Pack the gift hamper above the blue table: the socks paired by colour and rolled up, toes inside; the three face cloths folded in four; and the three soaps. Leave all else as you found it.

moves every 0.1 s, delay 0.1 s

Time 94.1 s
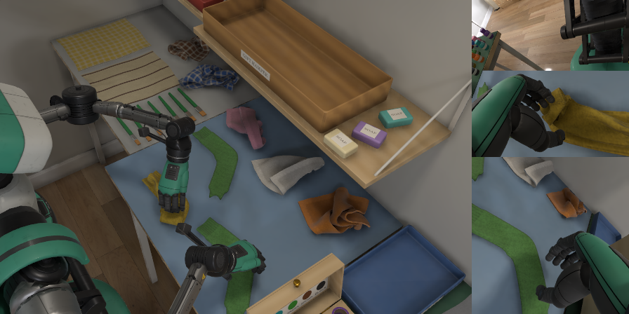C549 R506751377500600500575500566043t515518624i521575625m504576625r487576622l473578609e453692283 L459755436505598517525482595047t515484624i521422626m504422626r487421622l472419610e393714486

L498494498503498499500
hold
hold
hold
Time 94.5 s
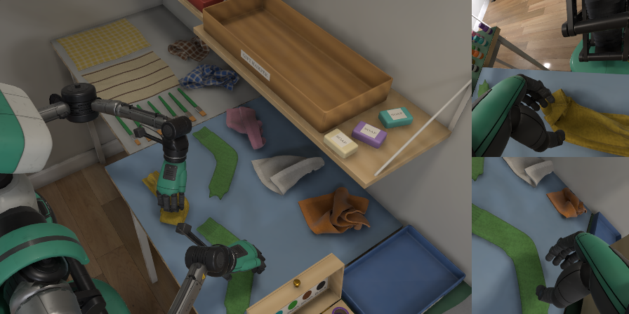C549 R506751377500600500575500566043t515518624i521575625m504576625r487576622l473578609e453692283 L459753436505598520524479595048t515485624i521422626m503422626r487421622l472419610e393713486

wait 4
L499500491503498500500
L498500482506496499500t501498500i500501500m501501500r500501500l500501499e508494496
L498502473510494498500t500499500e512492492
L497504471512493498500t500499500r500502500e514492488
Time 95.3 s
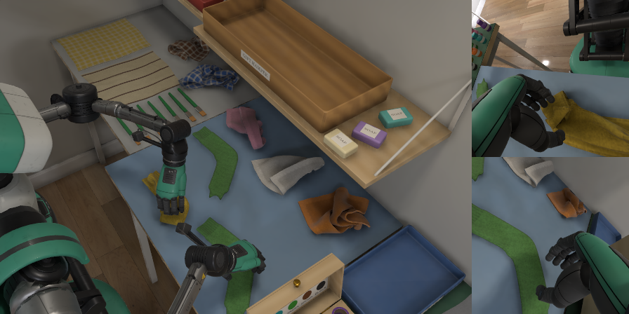C549 R506751377500600500575500566043t515518624i521575625m504576625r487576622l473578609e453692283 L458754432505596526520473594047t515484624i521423626m504422626r487422622l472420609e396711485

L498506478511493498500t500495499i500503499m500502499l500501500
L499509488510495498500t500499500i500501500m500501500r500502500
L499514495508497498500t500496500i500502500m500502500
L499516498506499499500t500501500i500500501m500501500l500501500
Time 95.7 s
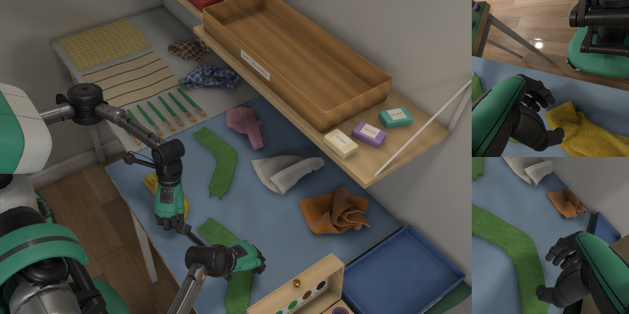C549 R506751377500600500575500566043t515518624i521575625m504576625r487576622l473578609e453692283 L458757424504591542511458590042t515481624i521424625m504424625r487424622l472421609e400710480

L499515500504500499500t500501500
L500513500
L500509501
L500505502i500500499
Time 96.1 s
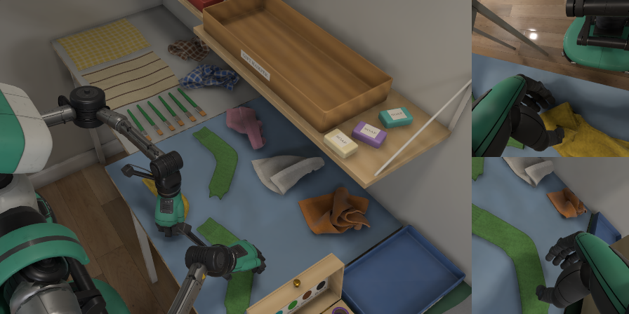C549 R506751377500600500575500566043t515518624i521575625m504576625r487576622l473578609e453692283 L458763424505588546510453588042t515482624i521425626m504425625r487424622l472422609e401712479

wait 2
L500500500
hold
Lt500498500i500502500m500502500r500503500l500503500
L499500500501501500500t500497500i500501500m500501500r500506500l500506500
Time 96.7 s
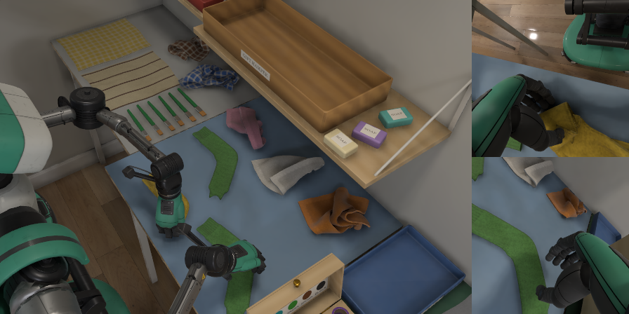C549 R506751377500600500575500566043t515518624i521575625m504576625r487576622l473578609e453692283 L458764425505589546510453588041t515481624i521425625m504425625r487425622l472423609e400712480

L499501500t501492499i500503500m500502500
L499501501501501500500t500496500i500503500m500504500r500502500l500502500
L500501501502500500500t500497500i500502500m500501500r500502500l500502500
L500501500504500499500t500492498i500505499m500503499r500503500l500503500
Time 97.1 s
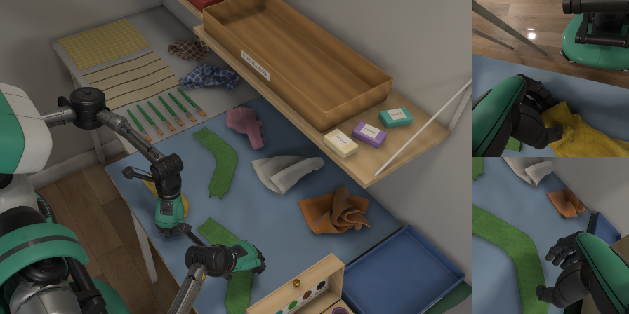C549 R506751377500600500575500566043t515518624i521575625m504576625r487576622l473578609e453692283 L458764425505588548511452587033t515476624i521428625m504428625r487430622l472428609e401712479

L500501499505500499500t501484497i500508499m500505499r500504500l501504500
L500501499505500499500t501486497
L500501500506500499500t501490497i500506499m500505499r500503500l500503500
L499501500507500499500t500494498i500505499m500505499r500504500l500504500
